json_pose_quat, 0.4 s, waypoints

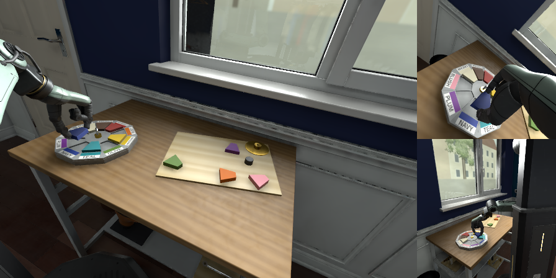R 126 320 92, 0 -1 -100, 70 71 0, 30, tips 19 22 148, 19 88 150, 8 54 76, -14 51 67. Camera 295 -327 440, 37 76 -54, 92 -37 10
{"arm": {"position": [0.126, 0.320, 0.092], "rotation": [0.002, 0.379, 0.926, -0.003], "gripper": 0.030, "thumb": [0.019, 0.022, 0.148], "index": [0.019, 0.088, 0.150], "middle": [0.008, 0.054, 0.076], "ring": [-0.014, 0.051, 0.067]}}

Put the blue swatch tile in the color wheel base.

{"arm": {"position": [0.124, 0.319, 0.092], "rotation": [-0.001, 0.378, 0.926, -0.004], "gripper": 0.014, "thumb": [0.021, 0.035, 0.146], "index": [0.021, 0.076, 0.148], "middle": [0.008, 0.053, 0.076], "ring": [-0.014, 0.051, 0.068]}}
